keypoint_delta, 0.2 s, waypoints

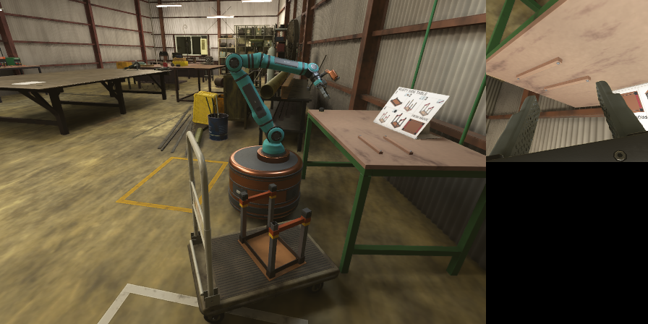R 580 278 1750, 43 71 -56, 55 28 79, 60. Base. Camera 1214, 0 40 91, 100 -1 0

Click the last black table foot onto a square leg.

R513503544537508521511502538 B500500500
